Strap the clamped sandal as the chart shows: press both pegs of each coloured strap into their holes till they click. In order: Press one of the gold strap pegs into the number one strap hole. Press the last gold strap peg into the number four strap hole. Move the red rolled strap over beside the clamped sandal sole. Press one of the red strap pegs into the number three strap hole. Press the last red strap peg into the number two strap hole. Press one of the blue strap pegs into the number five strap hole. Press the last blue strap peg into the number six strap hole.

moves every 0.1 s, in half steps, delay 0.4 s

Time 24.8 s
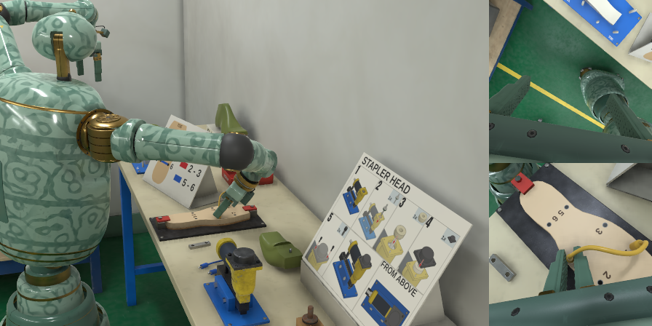C521 R484711697444581516528500596011e497637624 L370639820500600500566499425110e309584782

R497496499
hold
hold
hold
hold
hold
R499498498500500500500
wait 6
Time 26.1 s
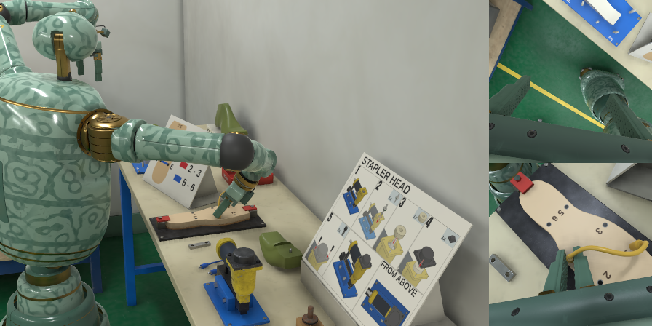C521 R484711697445582516528500596011e497637623 L370639820500600500566499425110e309584782

hold
R499498498500500500510
R499498498500500500507
hold
R500500500
R502496499
R510478498
R521456494498500501500
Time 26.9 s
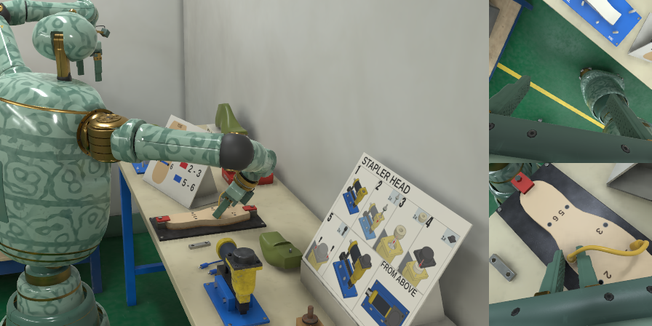C521 R484711697445582517528499596018e497637623 L370639820500600500566500425110e309584782

R529438491
R530428490
R521428494
R507438497
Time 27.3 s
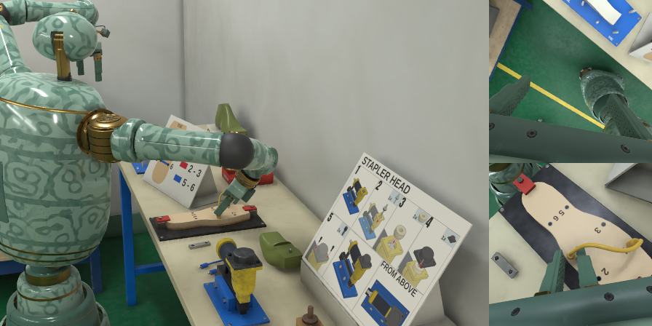C521 R485707697444582516528500596018e497636623 L370639820500600500566500425110e309584782

R502456499
R499472498
R499486498
hold
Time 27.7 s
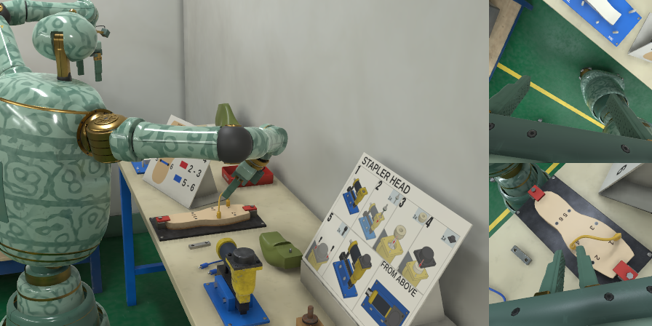C521 R491693695444581516528500596018e496631620 L370639820500600500566500425110e309584782

hold
hold
B499497500
B496490500
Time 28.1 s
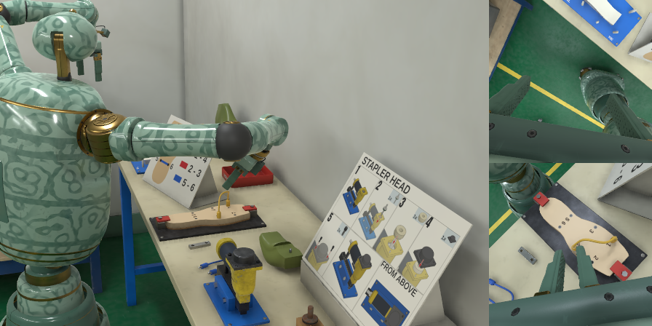C521 R491687695444581516528500596018e496629619 L370639820500600500566500425110e309584782

B491480500
B487470501
B485463501
B483459501
B482458500
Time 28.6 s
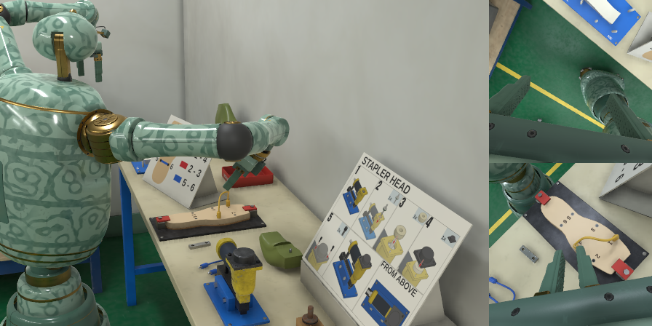C521 R492687693444582515528501596018e497629617 L371640818500600499566499425110e309584780

B483459500
B485463501
B488470501
B491479500
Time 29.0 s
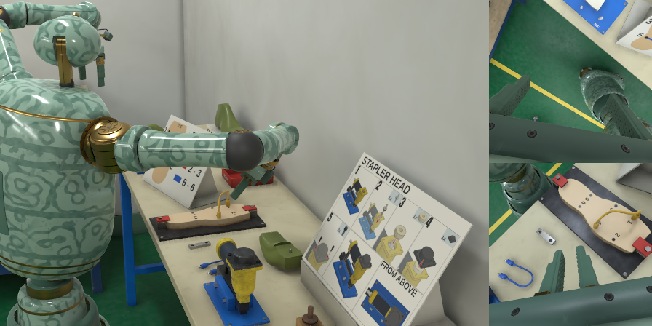C521 R498688676444581516527501596018e502629602 L377639800500600500566499425110e314584765

B495489500
hold
hold
hold
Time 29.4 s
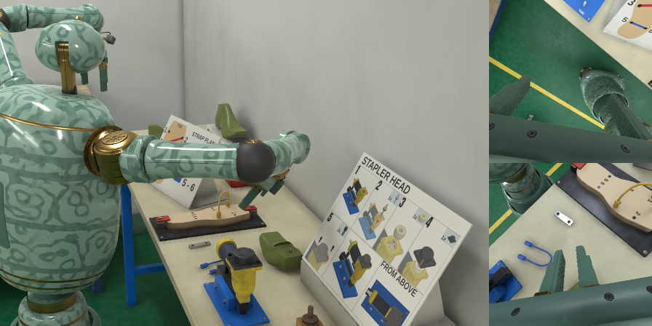C521 R503688660444581516527500596018e508629586 L382639784500600500566500425110e320584748

hold
R501500497500498500512
R508500499500486496500
R514502499500472494500
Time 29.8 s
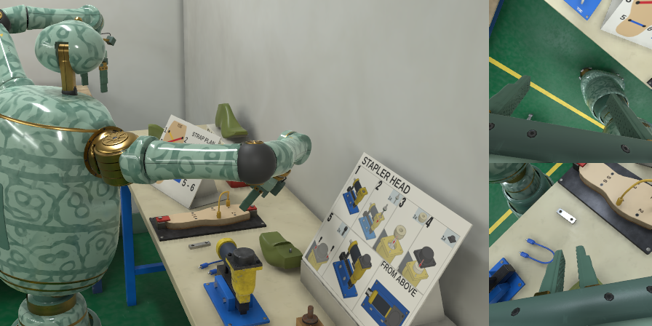C521 R503687659444581515527501596018e509629583 L382639784500600500566499425110e321584745

R519504499498458490500
R525506497499450487500
R526506496501446487500
R528506495503444486500
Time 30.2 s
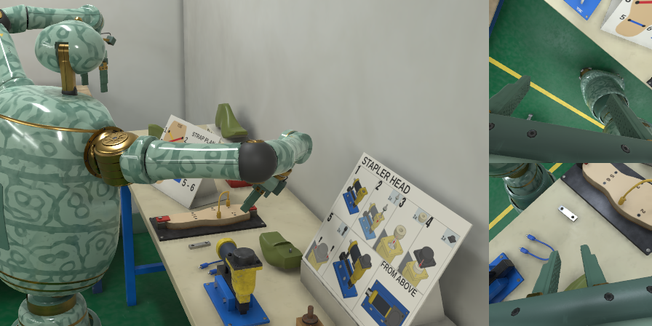C521 R505688659445582512520500598030e509628585 L382639783500600500566500425110e321584745

R531506496503444486500
R535508495505446485500
R537508496506446487500
R541508494508444488500
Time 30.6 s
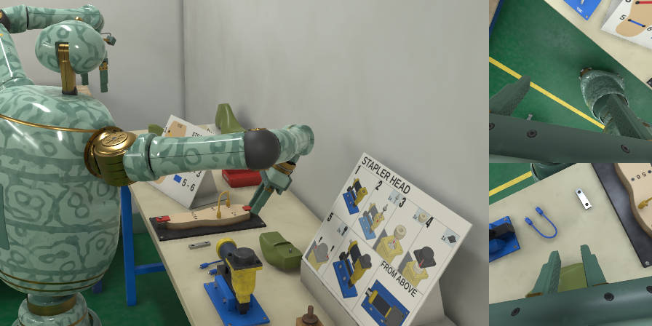C521 R510689658452587492483499598030e511625595 L382639783500600500566500425110e321584745

R543510494508444488500
R545510495509444490500
R550510495512444491500
R551510493512444491500
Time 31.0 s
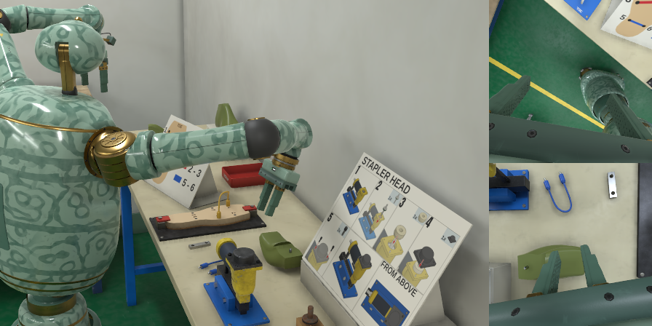C521 R518691657467592478444500583030e511621603 L382639783500600500566500425110e321584745

R548512491512446493500
R545510495513446495500
R543510496514444497500
R541508494514444497500e499500481
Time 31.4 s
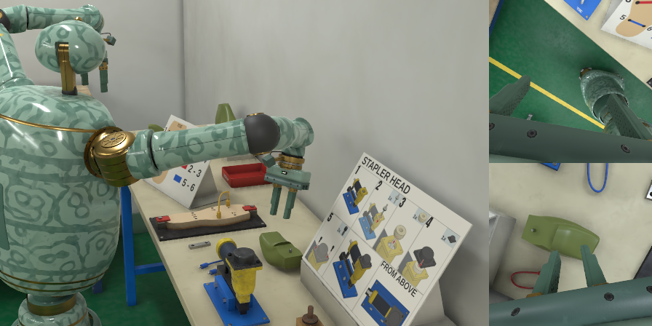C521 R528693656484595475415499552030e511620605 L382639783500600500566500425110e321584745

R538508493514446499500e497498477
R535508495515446500500
R533506496513446501500
R531506496514444503500
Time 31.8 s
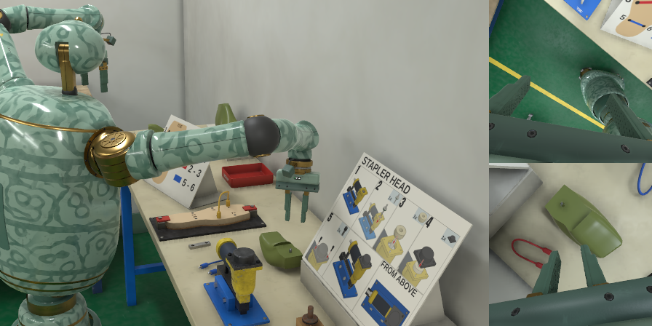C521 R538696655497598480401499513030e511620603 L382639783500600500566499425110e321584745

R527508498514444503500
R525514497512448504500
R520530496509460505500
R516546496506472504500
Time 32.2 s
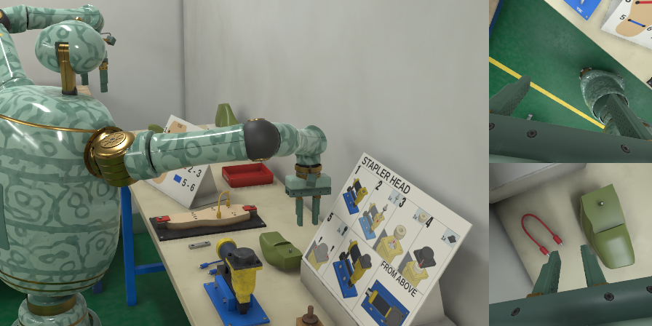C521 R546697654502600490404499472030e511621599 L382639783500600500566499425110e321584745

R510546498503484503500
R504532499
R500516500
hold
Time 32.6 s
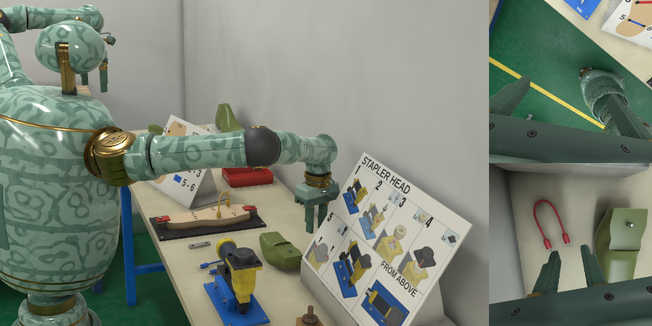C521 R551703654500600499419500441030e511625597 L382639783500600500566499425110e321584745

hold
hold
hold
hold
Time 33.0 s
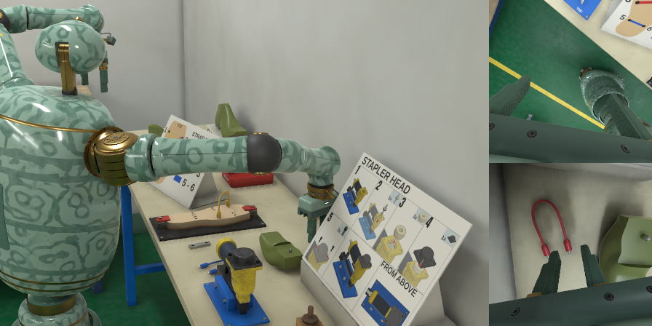C521 R552709653499600500422499437030e512629598 L382639783500600500566500425110e321584745

R497498499
hold
R499498498
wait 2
R501510502501500497496
R501522504
R502534506
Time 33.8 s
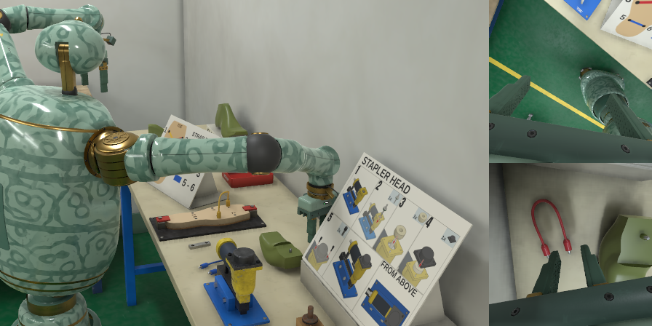C521 R552709653499600500422499437030e512629598 L382639783500600500566500425110e321584745

R503540507500498500500
R501536504
R502526499
R500516500
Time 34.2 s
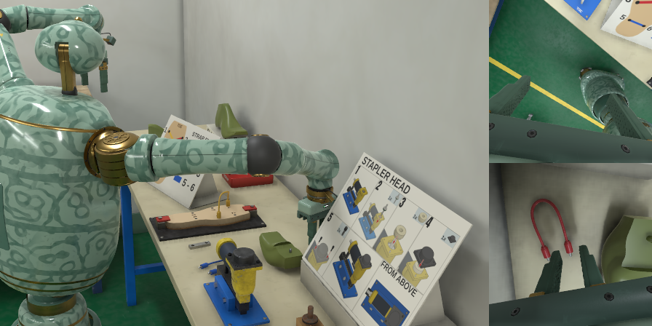C521 R552712654501600500422501437026e512630598 L382639783500600500566500425110e321584745

R500508500
hold
hold
R499500498500500500474
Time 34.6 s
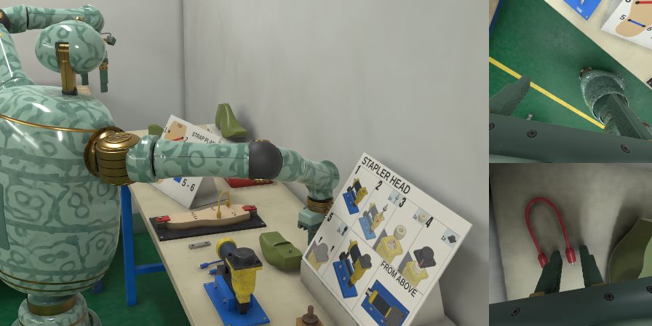C521 R553719655500600500423500437026e512634601 L382639783500600500566500425110e321584745

hold
hold
hold
hold
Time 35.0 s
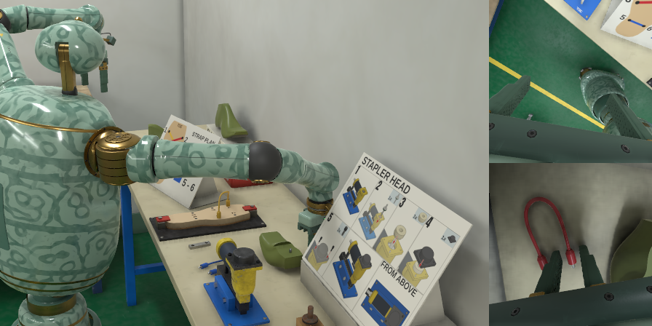C521 R553720655500600500423500437024e512635602 L382639783500600500566500425110e321584745

hold
R498472501
R498442501
R497416503
R495404509498504501500
R488412524499512503500
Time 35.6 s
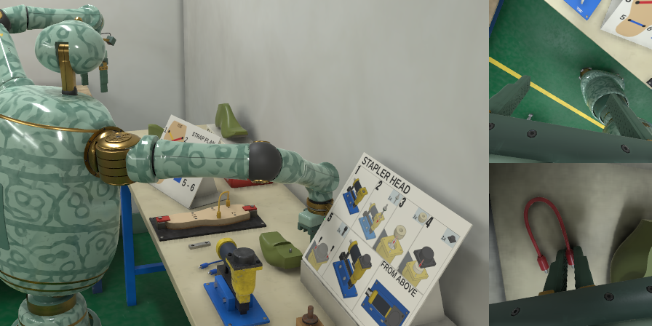C521 R553720655500600500423500437011e512635602 L382639783500600500566500425110e321584745

R481432544501520502500
R472460569500526500500
R465484590500530500500
R462494599500530500500e498496581
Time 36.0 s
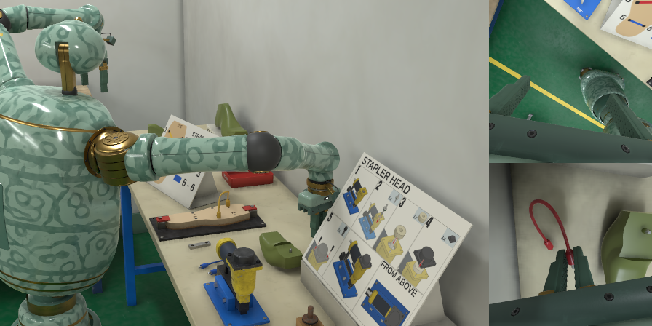C521 R552704656501600500422500438011e512627599 L382639783500600500566500425110e321584745

R460496598500528500500e492494583
R460494598500528500500
R461496595502528499500
R465510585502528499500
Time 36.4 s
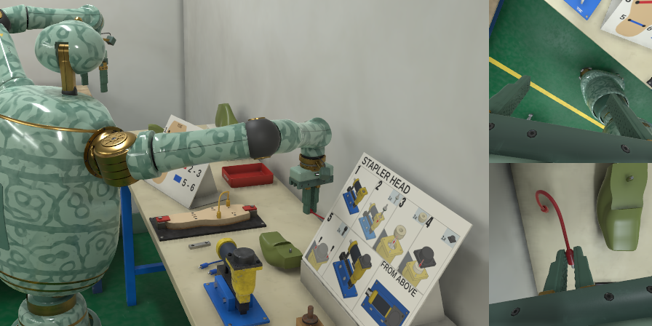C521 R547694670500600500412500453011e511622608 L382639783500600500566500425110e321584745

R472530569500528500500
R482564542500518500500
R492590518502508499500
R500592504
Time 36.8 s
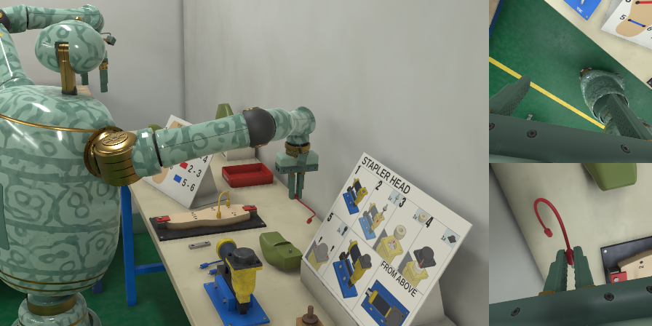C521 R538693691500600500404500473011e509622626 L382639783500600500566500425110e321583745

R500578500
R500554500
R500534500499500498511
R499516498
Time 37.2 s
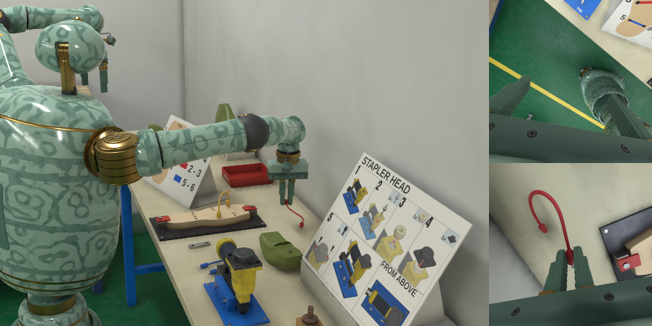C521 R534706702499600500401499487011e506631637 L382639783500600500566500425110e321583745

R499506498
hold
R500494500503500501500
R502468499507500501500
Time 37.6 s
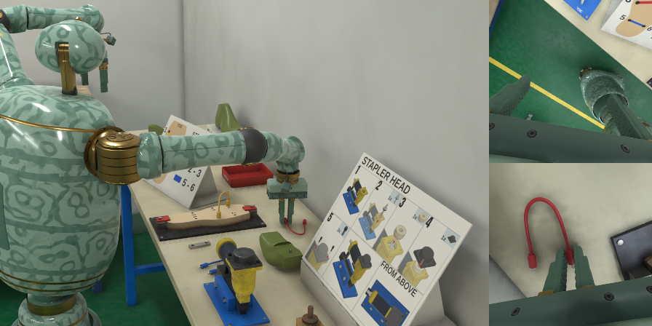C521 R534719702500600500401500487022e505639640 L382639783500600500566500425110e321583745

R506446498515500500508
R511454496531500503500
R516476496546498507500
R524484495553500509500
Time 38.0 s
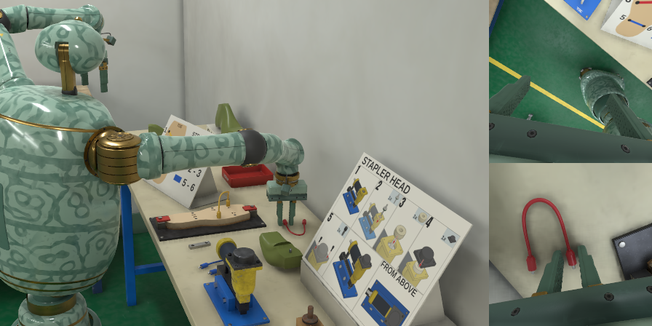C521 R534720702500600500401500487022e505639639 L382639783500600500566499425110e321583745

R528484495555500508500
R528484495554500506500
R526486496552500507500
R520490496545500506500
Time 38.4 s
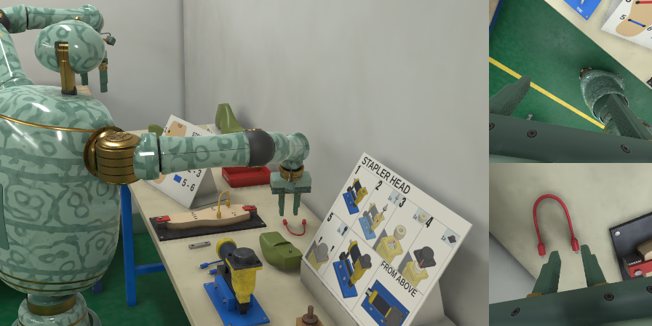C521 R536711702497598522401500487030e510636625 L382639783500600500566499425110e321584745

R516494496536500503500
R507496497520500503500
hold
hold
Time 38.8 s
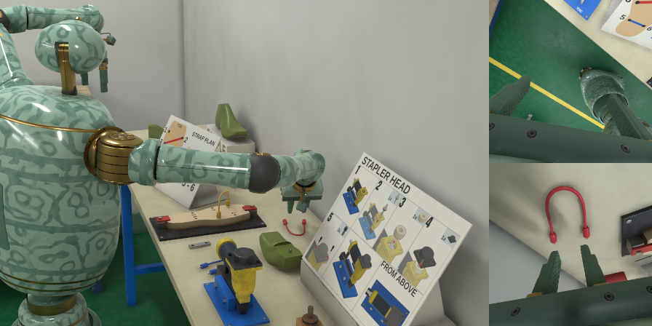C521 R542708701492581557401499487030e512645607 L382639783500600500566499425110e321584745

R503504503500508500496
R507510506500514500500
R509518512499520498500
R512526514500524500500
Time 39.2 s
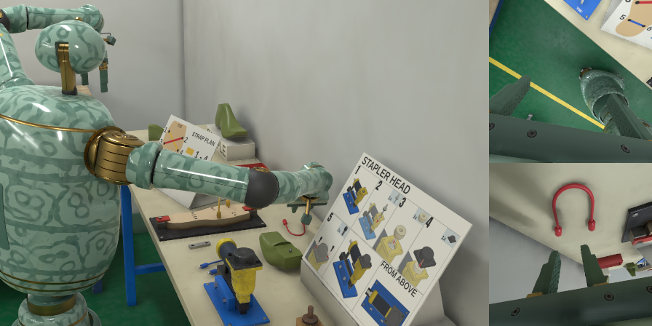C521 R544707700490571570401500487030e511650602 L382639783500600500566499425110e321583745

R512530513500524500500
R508530510500518500500
R504528505500510500500
R503524501
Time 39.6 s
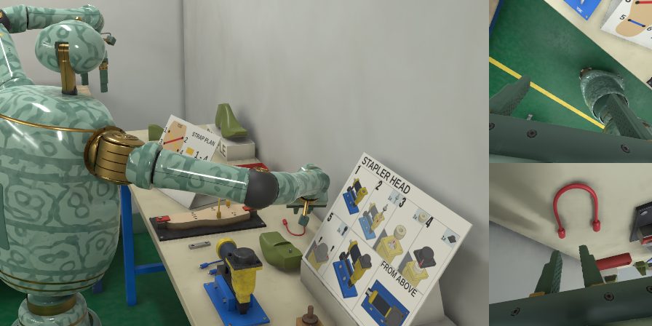C521 R545710702497571571400500496026e511651602 L382639783500600500566500425110e321583745

R500514500
R498508501
hold
R499500498
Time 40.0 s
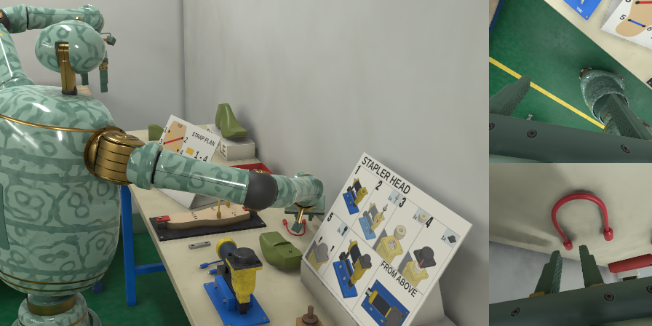C521 R547716704506571570400499509026e510653605 L382639783500600500566500425110e321583745

R499498498500500500474
hold
R500498500
hold
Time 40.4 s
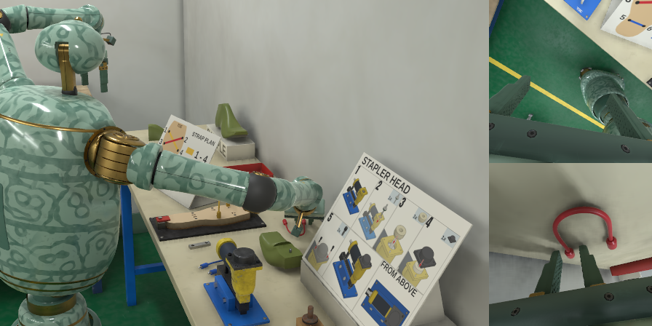C521 R547719704507571570400500510026e510655605 L382639783500600500566500425110e321583745

hold
hold
R499472498
R497442499499500498500
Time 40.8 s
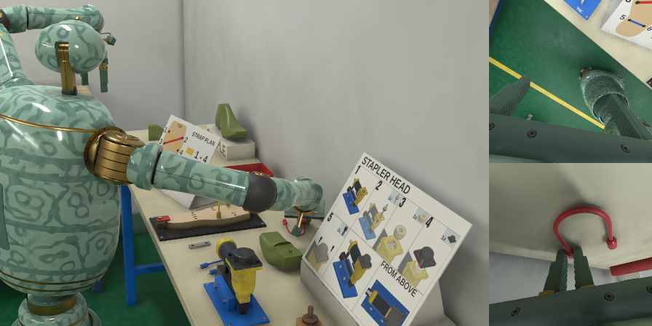C521 R547719704507571570400500510011e510654605 L382639783500600500566500425110e321583745

R496418500
R491404499496496500500e508440488
R487398501492490501500
R482400503486484501500
R472408505474474500500
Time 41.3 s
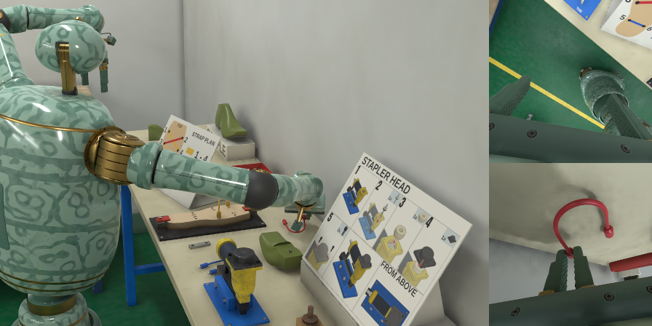C521 R547713704507571570400500510011e511651604 L382639783500600500566500425110e321583745

R462416507463464500500
R454430508460460497500
R449442507458458493500
R443452508459458489500
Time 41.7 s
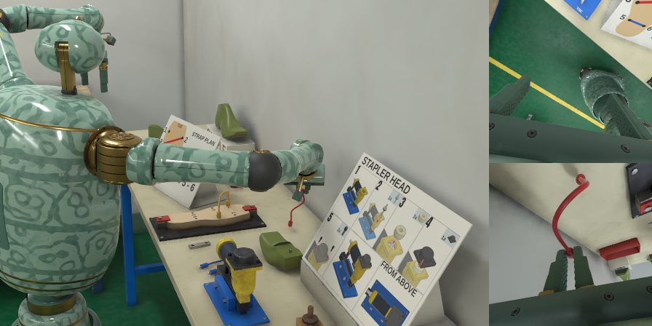C521 R545692704503575566400501503011e512638603 L382639783500600500566500425110e321583745

R436458508460458486500
R430468509461458483500
R425476511462458481500
R421484512465458477500
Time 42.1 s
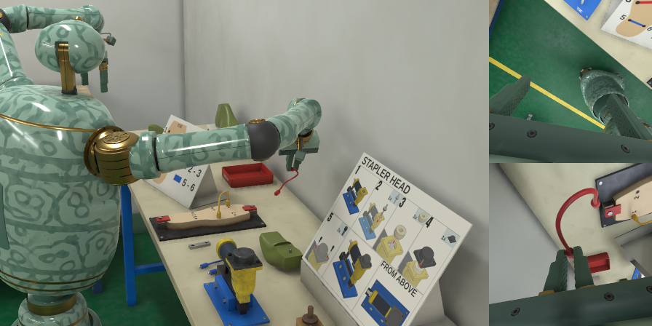C521 R536676706490590542403501475011e511624616 L382639783500600500566500425110e321583745

R416492512467458477500
R416498510470460473500
R420502510471460471500
R426506510475460469500
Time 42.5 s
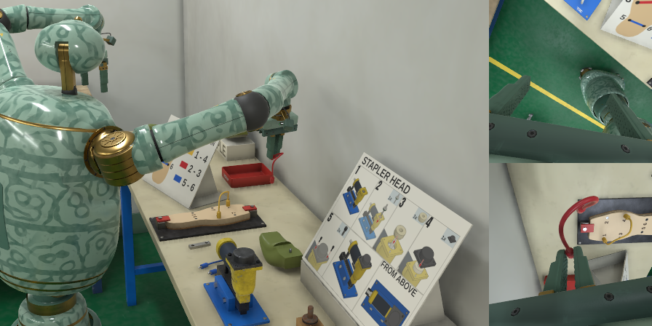C521 R521669708494599511416501446011e505612631 L382639783500600500566500425110e321583745

R431508510477458468500
R436510508480458465500
R442512506483460464500
R448514506487460462500
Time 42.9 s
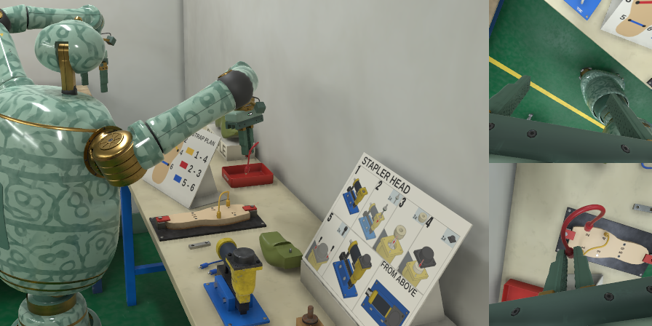C521 R503668710515598489436501423011e495603644 L382639783500600500566500425110e321583745

R455520505490460463500
R461546505491466467500
R469574504494474474500
R480592504498482484500
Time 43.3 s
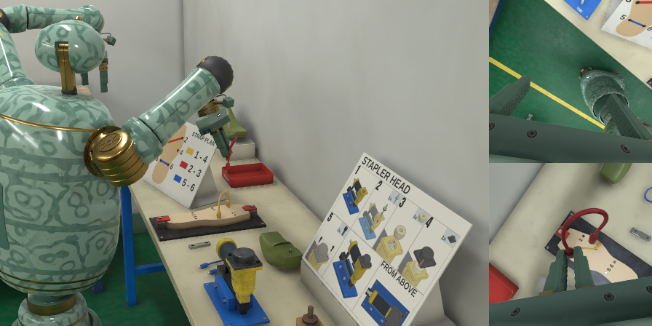C521 R490671712544588483464501407011e483597655 L382639783500600500566500425110e321583745

R488598503501492493500e506576536
R494590500501496497500e522584523
R497576499e517572517
R499554498
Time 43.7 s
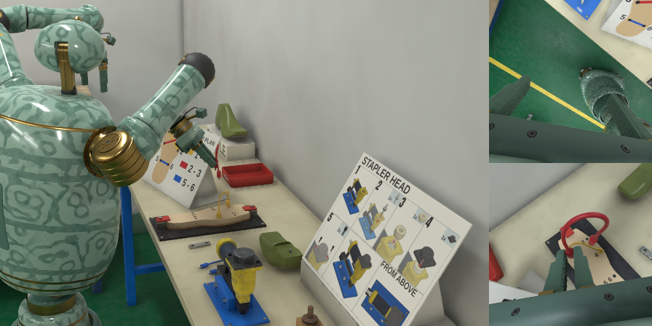C521 R481681713568573492488500401011e472599665 L382639783500600500566500425110e321583745

R497536499
R497518499
hold
hold
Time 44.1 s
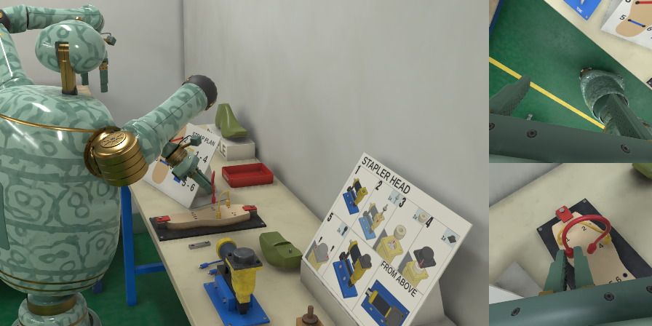C521 R480700714571570495493500400011e474615671 L382639783500600500566500425110e321584745

hold
R499502498
R499506498
R497508499
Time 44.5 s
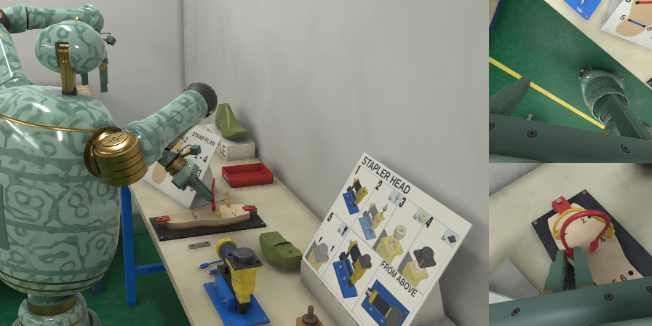C521 R479705714571570495493500400011e474619672 L382639783500600500566500425110e321584745

R497510499
R499510498
R499508498
R499508498
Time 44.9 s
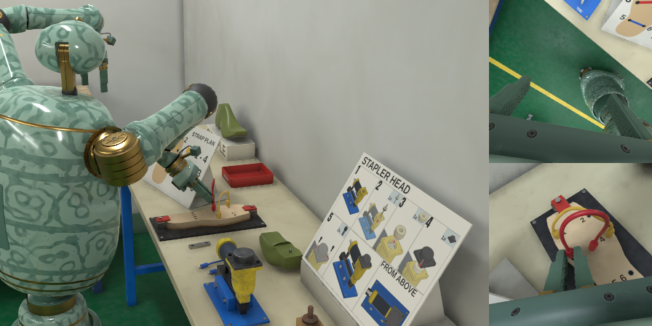C521 R479706714571570495493500400011e474619672 L382639783500600500566500425110e321584745

R500510500
R499512498e504516500
R499512498e510522498
R499516498e508522499
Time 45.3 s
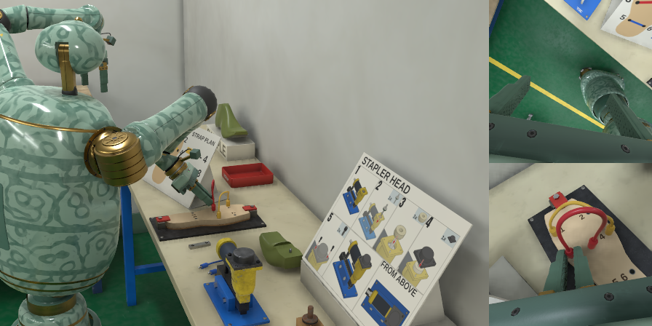C521 R479709713571570495493500400011e474621673 L382639783500600500566499425110e321584745

R499518498499500503500e508522499
R499520498
R499522498
hold
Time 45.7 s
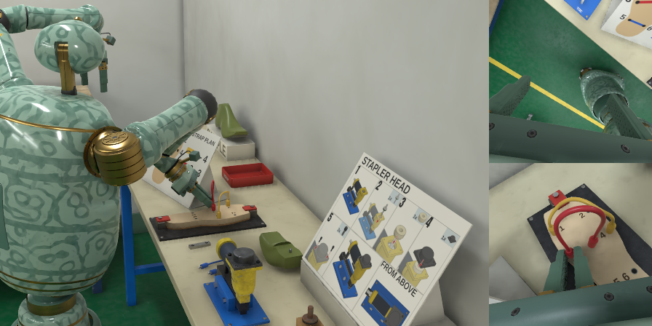C521 R479710713572570495493501400011e474623673 L382639783500600500566499425110e321583745

R499516498
hold
hold
R499510498
R499506498
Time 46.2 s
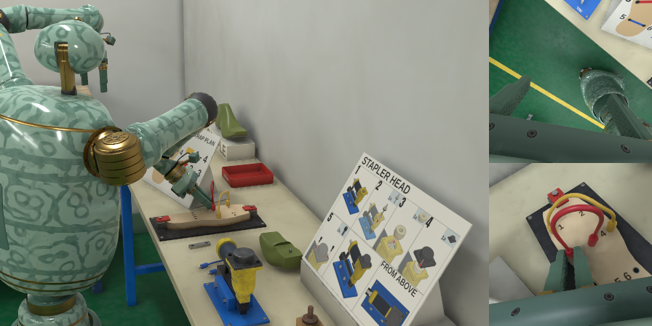C521 R479711713572569495493501400011e475626673 L382639783500600500566499425110e321584745

R499500498
R499498498
hold
R499496498
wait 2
